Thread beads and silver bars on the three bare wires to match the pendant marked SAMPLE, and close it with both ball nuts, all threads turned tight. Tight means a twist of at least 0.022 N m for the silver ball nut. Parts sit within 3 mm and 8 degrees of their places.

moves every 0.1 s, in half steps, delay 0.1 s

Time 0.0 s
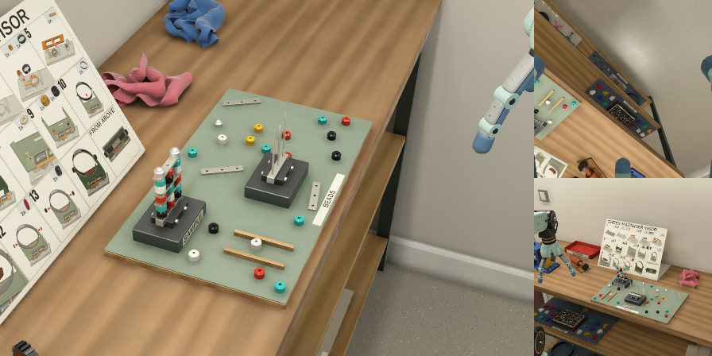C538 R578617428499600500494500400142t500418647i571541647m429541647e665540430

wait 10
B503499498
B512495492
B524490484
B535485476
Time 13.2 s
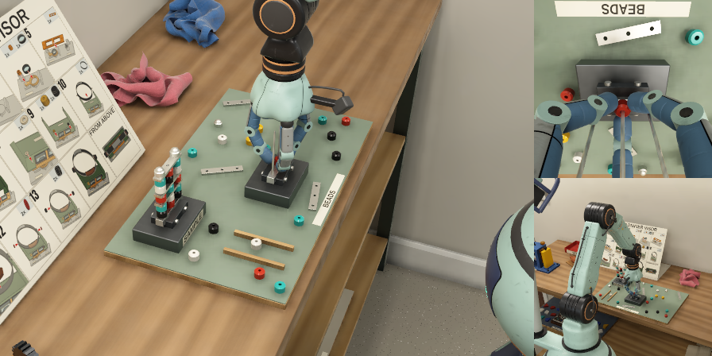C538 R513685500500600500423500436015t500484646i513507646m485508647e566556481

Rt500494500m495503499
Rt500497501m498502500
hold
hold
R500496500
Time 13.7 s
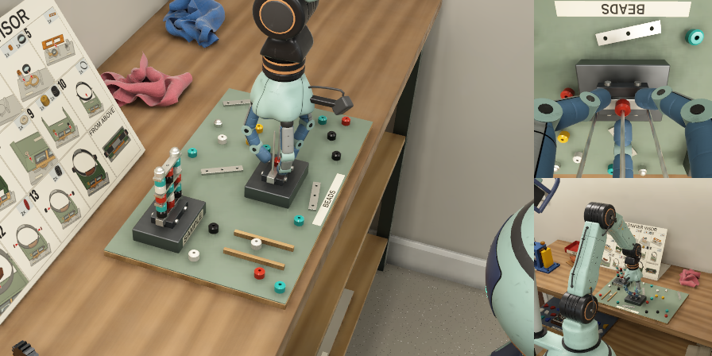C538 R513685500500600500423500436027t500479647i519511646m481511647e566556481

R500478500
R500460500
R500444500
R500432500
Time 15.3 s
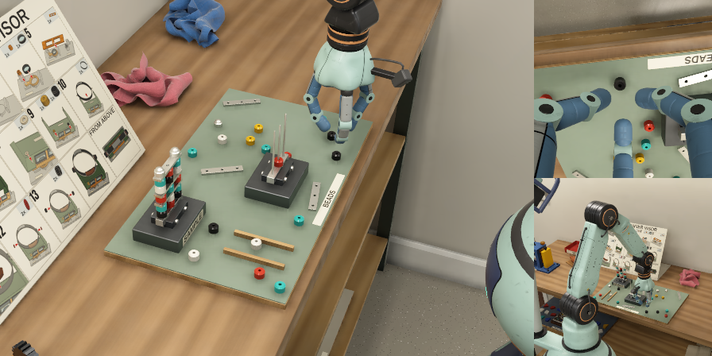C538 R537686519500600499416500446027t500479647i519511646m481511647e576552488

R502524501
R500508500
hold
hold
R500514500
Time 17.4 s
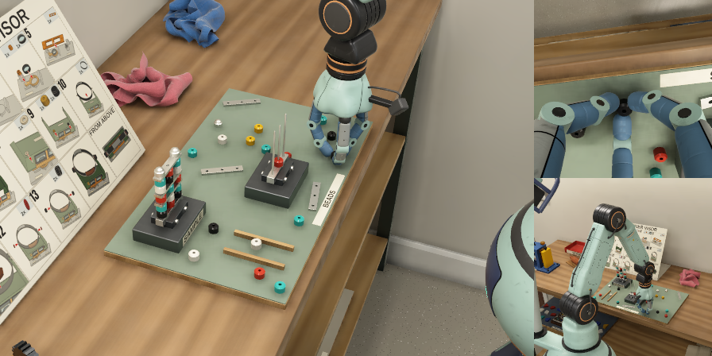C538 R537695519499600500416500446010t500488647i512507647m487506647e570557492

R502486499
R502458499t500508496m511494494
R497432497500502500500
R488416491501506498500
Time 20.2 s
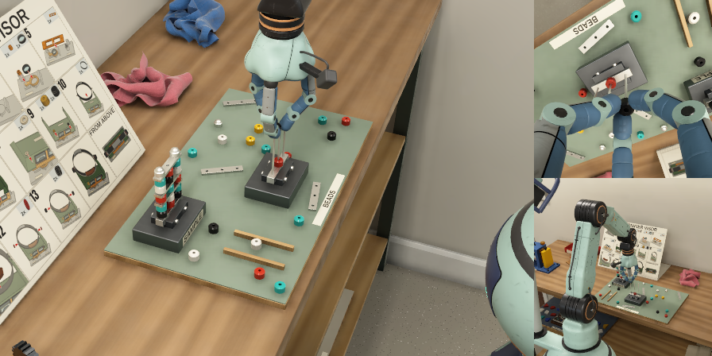C538 R511666495500600500402500479008t500489646i514506647m490505645e576549476

Ri488493493m508499496
hold
hold
hold
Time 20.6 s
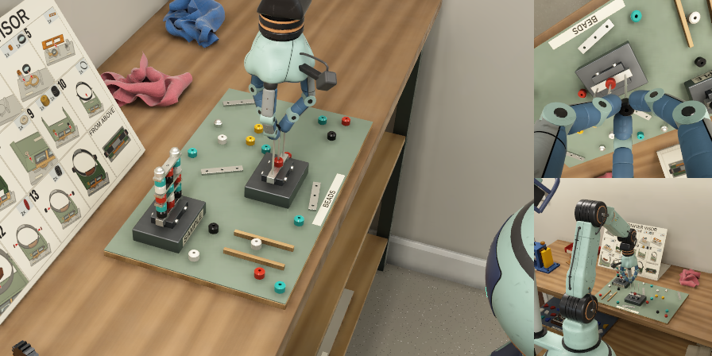C538 R511666495500600500402500479008t500490646i514507647m490506645e576550476

R500520500
R501544498
R501560498
R501566498
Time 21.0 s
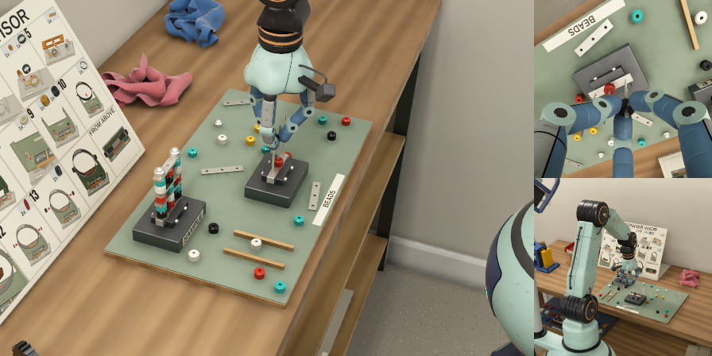C538 R511675495500600500402500479008t500490646i513507646m490506645e571552477

R502562499
R502550499t501506497i488492493m508498497
R501528498
R501510498
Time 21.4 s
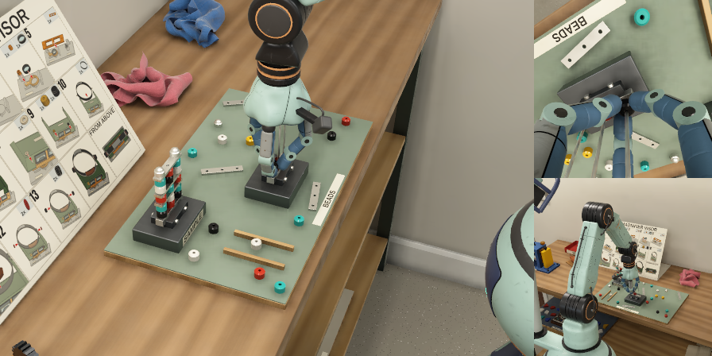C538 R511685495500600500402500479009t500490646i513508646m489506646e566556479

hold
hold
Rt500503498i494496497m504499498
Rt500499500i500499500m501500500
Rt500498500i502501500m498501500
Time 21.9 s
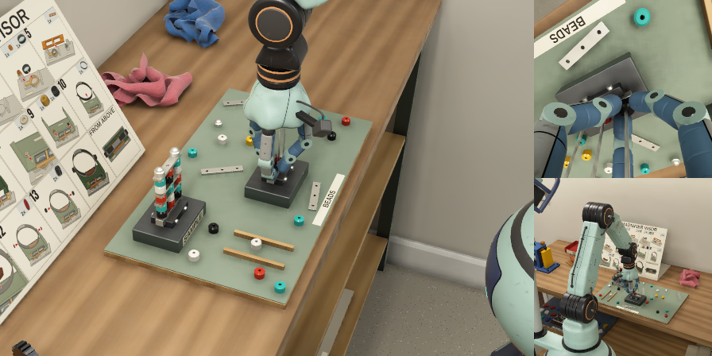C538 R511685495500600500402500479009t500490645i513508646m489506646e565556479

Rt500496500i504502500m497502500
Rt500491500i506504499m494504499
Ri505503500m494504500
Rt500494501i502501501
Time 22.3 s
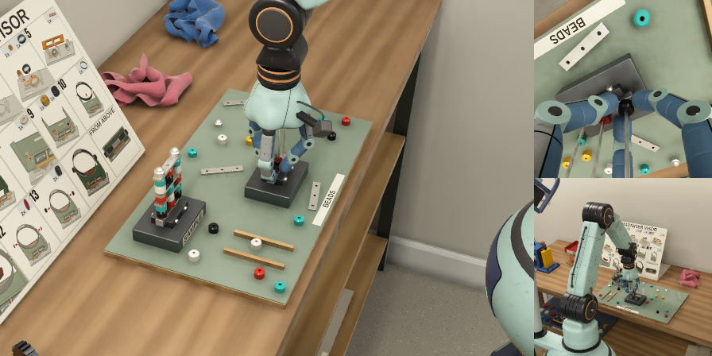C538 R511685495500600500402500479018t500485646i517510646m486508646e565556479

Ri500500501m498501501
hold
hold
R500488500
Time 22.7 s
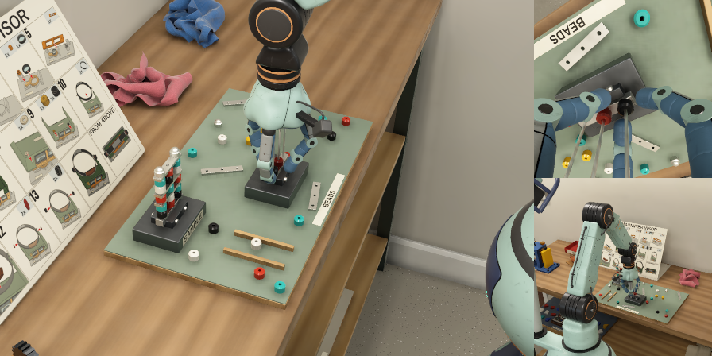C538 R511685495500600500402500479027t500479647i519511647m481511647e565556479

R500466500
R499446502
R500430500
R500422500
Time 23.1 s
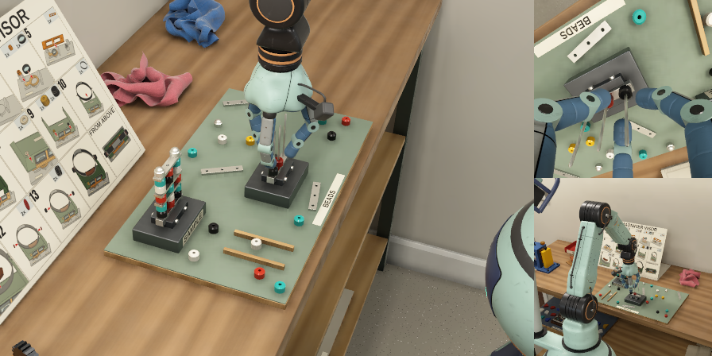C538 R511676495500600500402500479027t500479647i519511647m481510647e569553478

R500418500
R510438517
R529470545500496500500
R542502565500490500500
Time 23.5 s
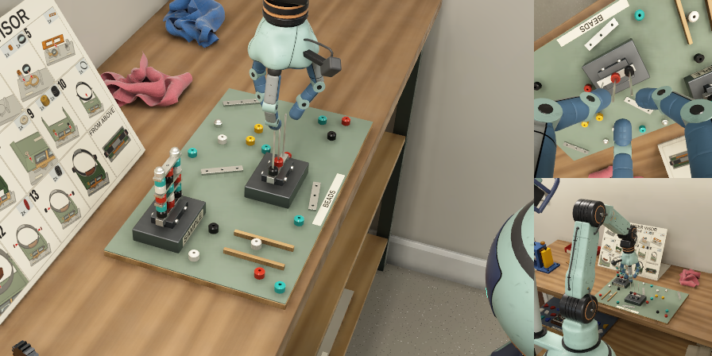C538 R514661500500600500402500478027t500479647i519511647m481510647e581548476

R547526573500484500500
R549540573501480498500
R547546573501478498500
R546552568500478500500
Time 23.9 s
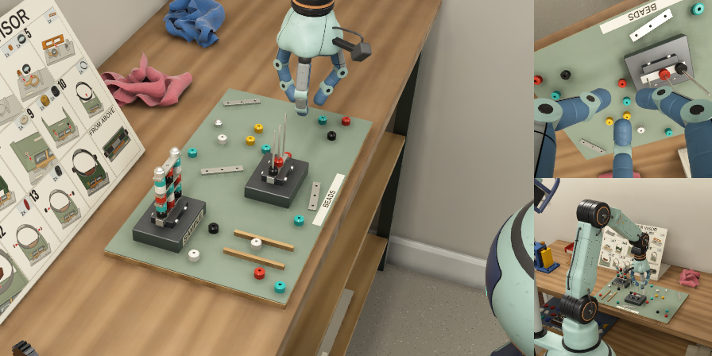C538 R523667514500600500406500466027t500479647i519511647m481510647e581548480

R544556566500478500500
R542560559501478498500
R536564551502480501500
R526560540502484501500
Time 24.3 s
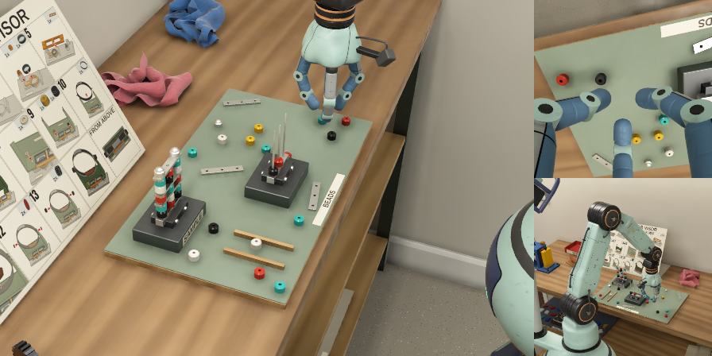C538 R533682529500600499414500450027t500479647i519511647m481510647e576554492

R515548523
R506532510
R503514503
R502502501500498500500
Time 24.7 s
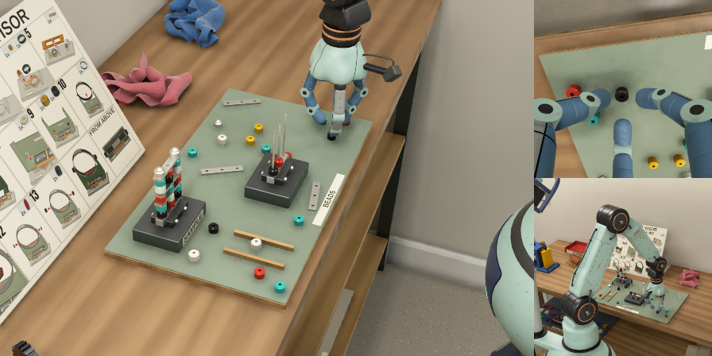C538 R536690533500600500415500447027t500479647i519511647m481510647e573557496

hold
hold
hold
R500514500
R500530500
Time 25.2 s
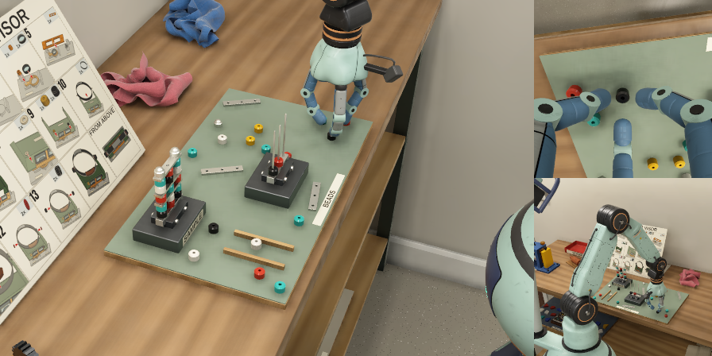C538 R536689533500600500416500446027t500479647i519511647m481510647e573557496

R500530500
R500522500
R501510498
R501504498
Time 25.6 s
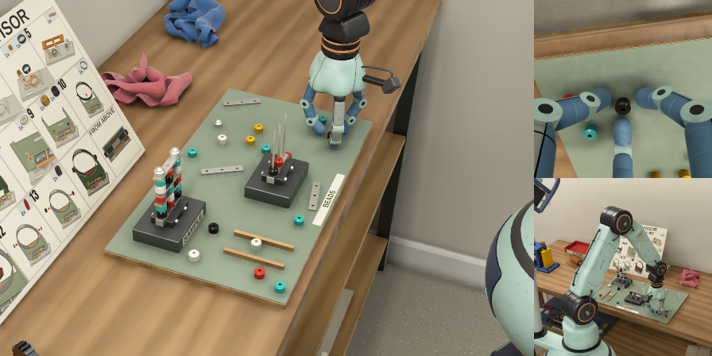C538 R536695533500600500416500446027t500479647i519511647m481510647e570560499

Rm500501500
hold
Rt500505500i495497500m505498500
Rm504498500
Rt500505500m505498500
